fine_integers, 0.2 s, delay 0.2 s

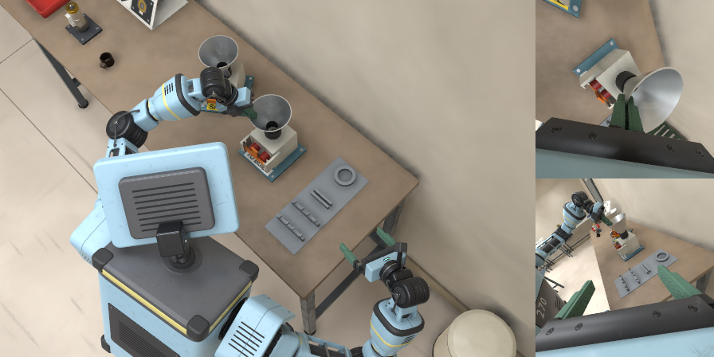R 423 -332 1144, 37 85 -37, 84 -47 -25, 110. L 612 179 1082, 25 -39 -89, 46 -76 46, 2. Base. Camera -83 -522 2701, 30 30 -91, 57 -82 -8
42266,-33178,114448,-19209,-9167,-10830,11000,61220,17881,108159,25775,7204,1943,240,0,0,0

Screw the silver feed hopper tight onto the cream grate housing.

42283,-33221,114438,-19205,-9164,-10829,11000,62622,18331,108050,26424,3483,1039,0,-16,-2,3
